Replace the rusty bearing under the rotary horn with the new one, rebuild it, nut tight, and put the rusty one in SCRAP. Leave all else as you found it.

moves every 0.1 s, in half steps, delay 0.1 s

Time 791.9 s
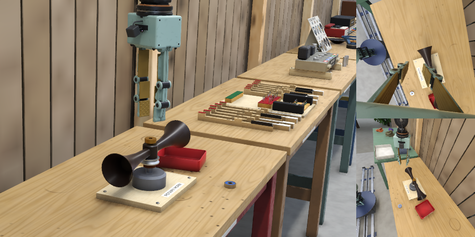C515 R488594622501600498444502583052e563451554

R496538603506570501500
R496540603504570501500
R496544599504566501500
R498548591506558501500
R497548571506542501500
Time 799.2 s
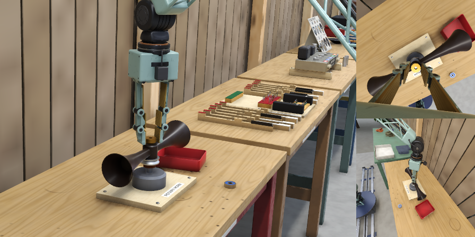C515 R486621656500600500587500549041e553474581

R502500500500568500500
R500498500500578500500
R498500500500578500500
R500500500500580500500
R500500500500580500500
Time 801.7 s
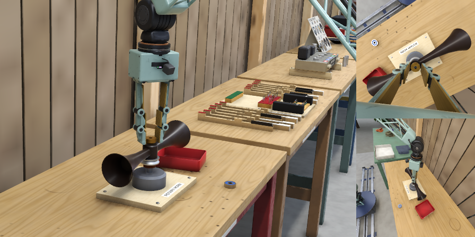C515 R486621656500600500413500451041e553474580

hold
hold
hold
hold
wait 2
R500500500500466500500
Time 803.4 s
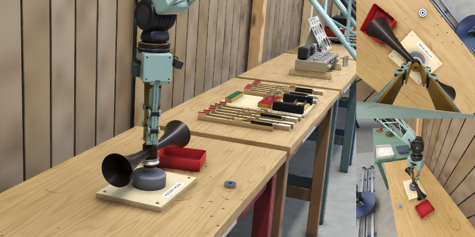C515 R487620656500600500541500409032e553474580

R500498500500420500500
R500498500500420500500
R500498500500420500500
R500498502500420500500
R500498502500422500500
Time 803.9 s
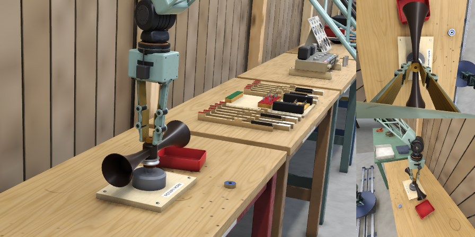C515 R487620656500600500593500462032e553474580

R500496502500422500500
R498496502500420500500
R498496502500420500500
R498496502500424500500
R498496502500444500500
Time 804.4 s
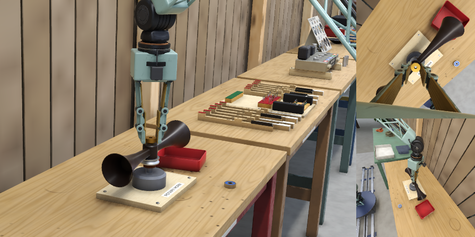C515 R487620656500600500596500529032e553474580

R498496502500468500510
R498496502500486500509
hold
hold
hold
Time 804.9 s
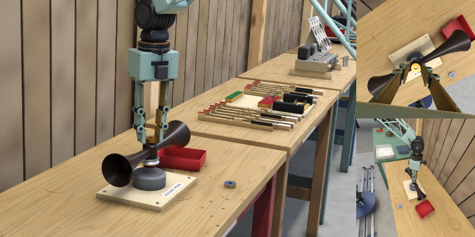C515 R486620656500600500587500549041e553474580

hold
hold
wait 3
R500500500500534500500
R500500500500568500500
R502500500500580500500
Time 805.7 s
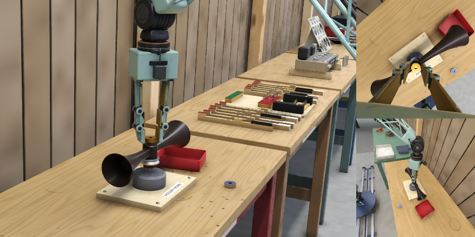C515 R486620656500600500597500526041e553474580

R502500500500580500500
R500500500500578500500
R500500500500578500500
R500500500500580500500
R500500500500580500500
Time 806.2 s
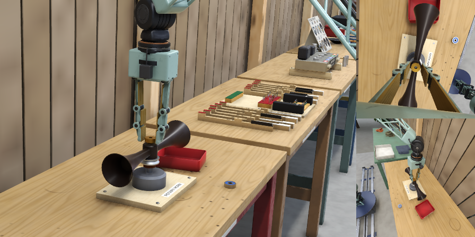C515 R487620656500600500588500452041e553474580

R500500500500580500500
R500500500500580500500
R500500500500578500500
R500500500500578500500
R500500500500580500500
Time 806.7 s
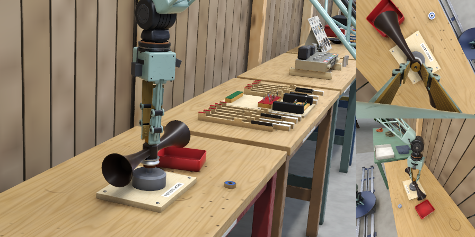C515 R487620656500600500530500405041e553474580

R500500498500580500500
R500500500500578500500
R500500500500578500500
R500500500500580500500
R500500500500580500500
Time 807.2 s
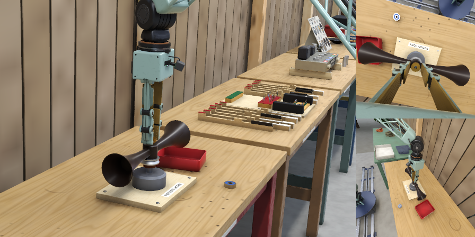C515 R487620656500600500456500410041e553474580

R500500500500578500500
R500500500500578500500
R500500500500580500500
R500500500500580500500
R500502500500578500500
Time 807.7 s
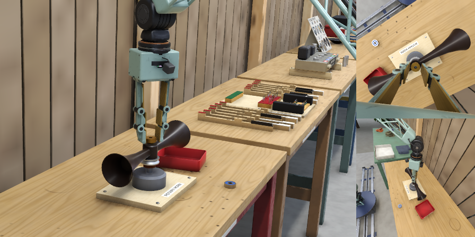C515 R487620656500600500406500465041e553474580

R500502500500578500500
R500500500500580500500
R500498500500580500500
R500500500500580500500
R500500500500578500500
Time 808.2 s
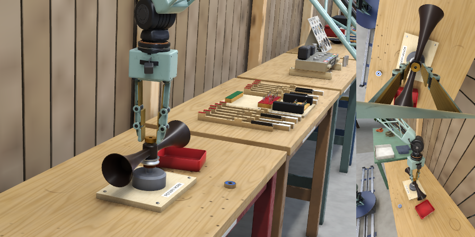C515 R487620656500600500408500540041e553474580

R500500500500578500500
R500500500500580502500
R500500500500580502500
R502500500500578500500
R500500498500578500500
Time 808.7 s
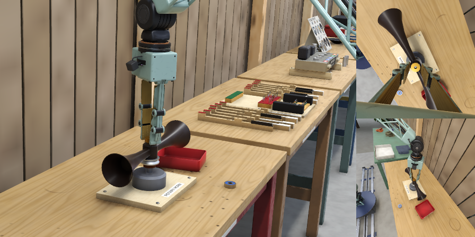C515 R487620656500600500454500589041e553474580

R500500500500580500500
R500500500500580500500
R500500500500578500500
R500500500500578500500
R500500500500570500500
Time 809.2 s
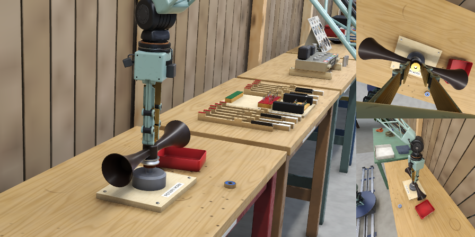C515 R487620656500600500535500594041e553474580

R500502500500540500500
hold
hold
R500500500500498500479
hold
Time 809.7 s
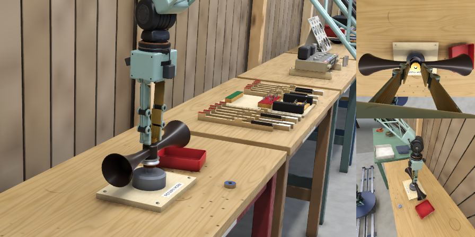C515 R487620656500600500551500586040e553474580

hold
hold
hold
hold
R500500500500466500500
R500498500500432500500
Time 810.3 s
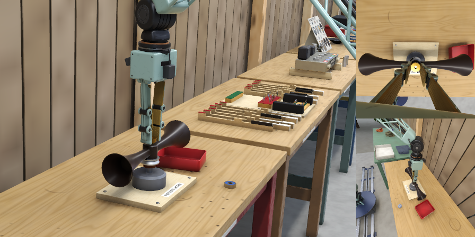C515 R487620656500600500548500588032e553474580

R500498500500420500500
R500498500500418500500
R500498500500418500500
R500498500500420500500
R500498500500418500500
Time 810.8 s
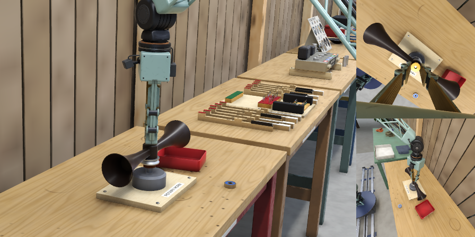C515 R487620656500600500481500598032e553474580

R500498498500418500500
R500498498500420500500
R500498498500420500500
R500498498500418500500
R500498498500418500500
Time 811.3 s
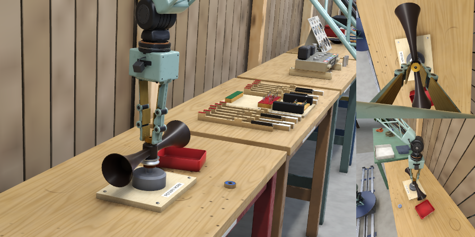C515 R487620656500600500414500550032e553474580

R500498498500418500500
R500498498500418500500
R500498498500418500500
R500498498500420500500
R500498498500420500500
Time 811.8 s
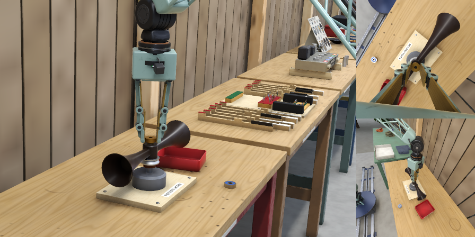C515 R487620656500600500403500474032e553474580

R502498498500420500500
R502498498500418500500
R502498498500418500500
R500498498500418500500
R502498498500418500500
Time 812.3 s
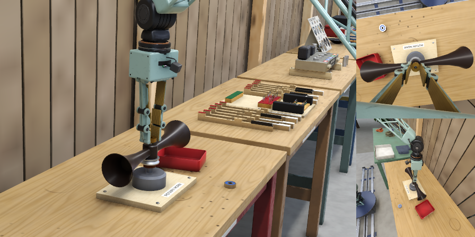C515 R487620656500600500449500414032e553474580

R502498498500418500500
R502498498500420500500
R502498498500420498500
R502498498500420498500
R502498498500418500500
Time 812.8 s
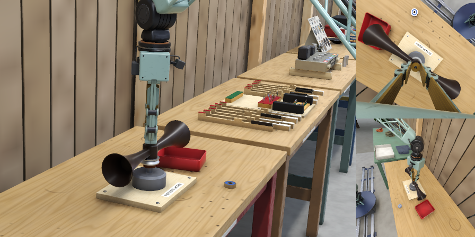C515 R487620656500600500524500403032e553474580

R502498500500418500500
R502498500500420500500
R502498500500420500500
R502498500500418500500
R502498500500418500500
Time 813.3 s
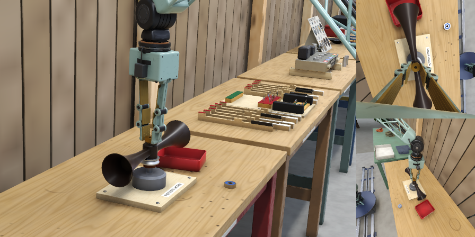C515 R487620656500600500585500448032e553474580

R502498500502420500500
R502498500502418500500
R500498500500418500500
R500498500500420500500
R500498500500434500500
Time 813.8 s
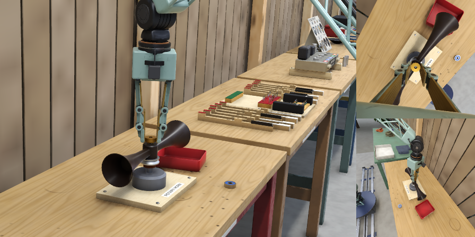C515 R487620656500600500597500523032e553474580

R502500500500458500510
R500500500500480500509
hold
R500500500
R500500500500500500500
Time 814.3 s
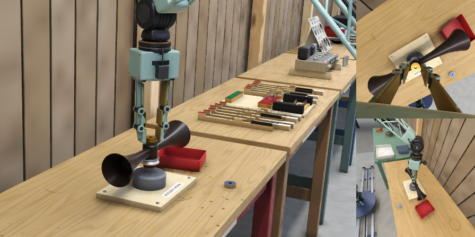C515 R487620656500600500587500549041e553474580

hold
R500500500
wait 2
R500500500500534500500
R500500500500568500500
R500500500500580500500
R500500500500580500500
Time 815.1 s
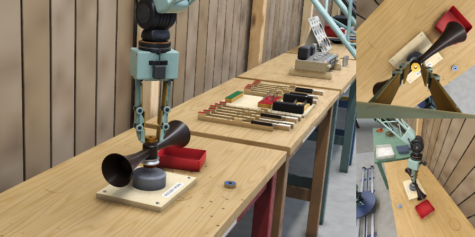C515 R487620656500600500598500518041e553473580

R500500500500580500500
R500500500500580500500
R500500500500578500500
R500500500500578500500
R500500500500580500500
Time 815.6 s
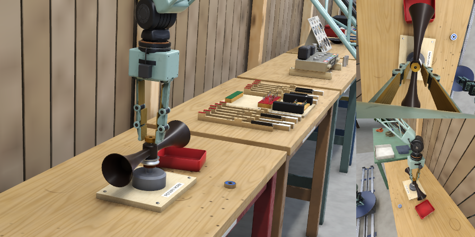C515 R487620656500600500584500445041e553473580

R500500500500580500500
R500500500500578500500
R500500500500578500500
R500500500500580500500
R500500500500580500500
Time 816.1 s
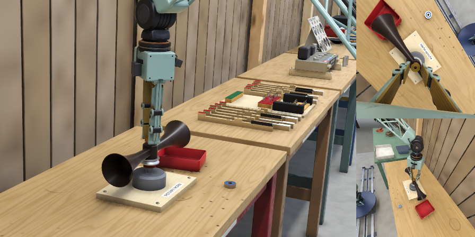C515 R487620656500600500523500403041e553473580

R500500500500580500500
R500500500500578500500
R500500500500578500500
R500500500500580500500
R500500500500580500500
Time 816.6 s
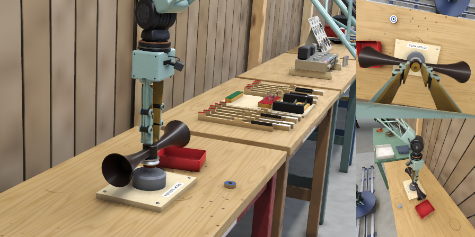C515 R487620656500600500449500414041e553473580

R500500500500578500500
R500500500500580500500
R500500500500580500500
R500500500500580500500
R500500500500578502500
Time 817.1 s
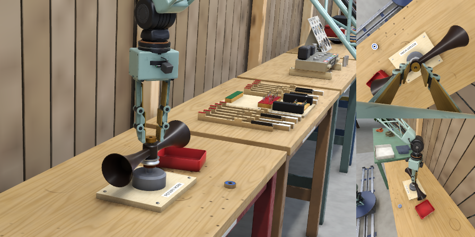C515 R487620656500600500404500473041e553474580

R500500500500578502500
R500500500500578500500
R500500500500580500500
R500500500500580500500
R500500500500580500500
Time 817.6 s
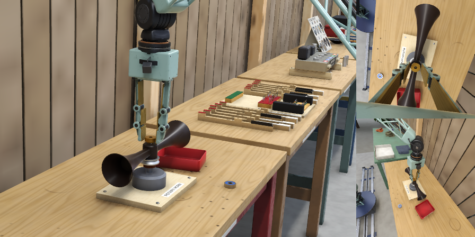C515 R487620656500600500412500547041e553473580

R500502500500580500500
R500500500500578500500
R500498500500578500500
R500500500500580500500
R500500500500580500500
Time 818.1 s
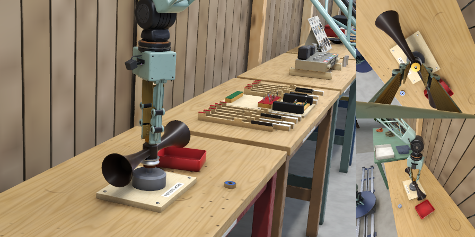C515 R487619656500600500461500592041e553473580

R500500500500578500500
R500500500500578500500
R500500500500580500500
R500500500500570500500
R500500500500538500500
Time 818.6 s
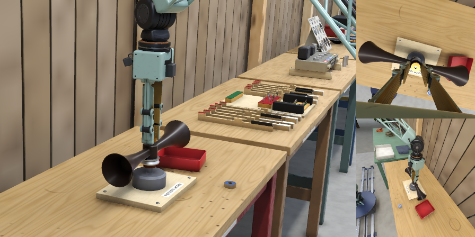C515 R487620656500600500536500593041e553474580

hold
R500500500500500500500
R500500500500500500479
hold
hold
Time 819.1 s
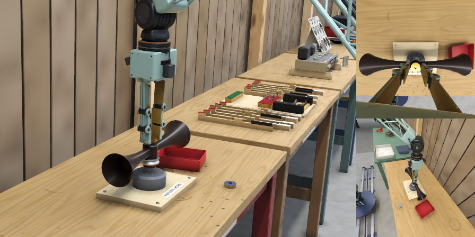C515 R487620656500600500551500586039e553474580

hold
hold
hold
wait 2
R500500500500464500500
R500500500500430500500
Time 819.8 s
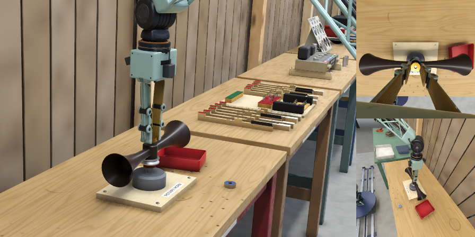C515 R487620656500600500551500586032e553474580

R500500500500420500500
R500500500500420500500
R500500500500418500500
R500500500500418500500
R500500500500418500500
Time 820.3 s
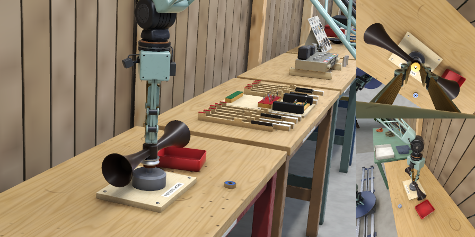C515 R487619656500600500481500598032e553474580

R500500500500420500500
R500500498500420500500
R500500498500418500500
R500500498500418500500
R500500498500420500500
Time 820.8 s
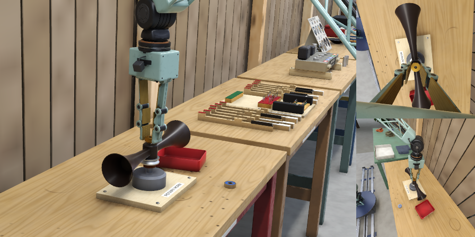C515 R487619656500600500413500550032e553473580

R500500498500420500500
R500500498500418500500
R500500498500418500500
R500500498500420500500
R500500498500420500500
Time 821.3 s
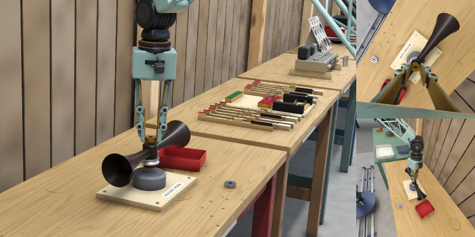C515 R487619656500600500402500482032e553473580

R500500498500418500500
R502500498500418500500
R502500498500418498500
R502500498500420498500
R502500498500420500500
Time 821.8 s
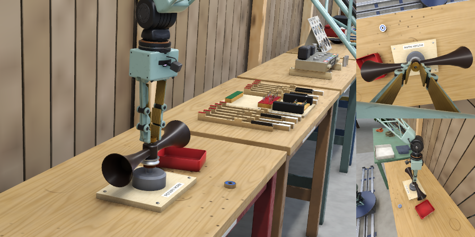C515 R487619656500600500449500414032e554473580

R502500498500418500500
R502500498500418498500
R502500498500418498500
R502500498500420498500
R502500498500420500500
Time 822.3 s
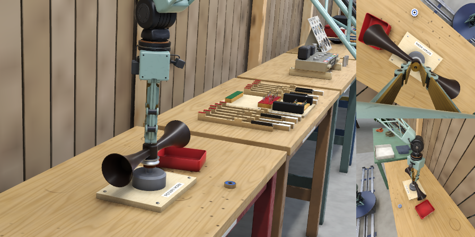C515 R487619656500600500524500403032e553473580

R502500500500418500500
R502500500500418500500
R502500500500418498500
R502500500500420500500
R502500500500420500500
